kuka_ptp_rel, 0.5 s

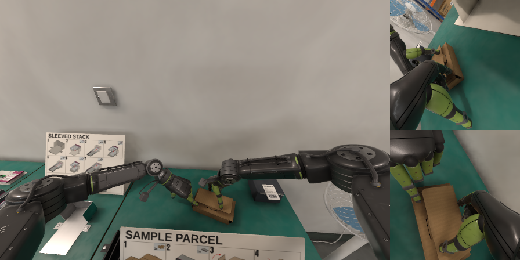R joints 95 28 -119 99 70 -49 59, 479 -83 48, -25 -10 -96, 89 37 -27, 60, tips 16 -4 124, 15 100 126, 6 44 74, -10 41 66, -22 39 59. L joints 73 36 -94 87 115 -49 -78, 467 58 41, 15 -13 -98, 32 94 -8, 73, tips 15 12 123, 15 -108 123, 6 -43 74, -10 -40 66, -21 -39 60. Torso joints 426. Base. Camera 113 2 620, 86 2 -50, 2 -100 0

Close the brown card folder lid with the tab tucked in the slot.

R: PTP_REL {A1 -0.36, A2 -0.06, A3 -0.06, A4 -0.29, A5 -0.27, A6 0.21, A7 -0.01}
R: GRIP(60.1)
R: SET_index({index_x 0.5, index_y 0.9, index_z -0.3})
L: GRIP(69.2)
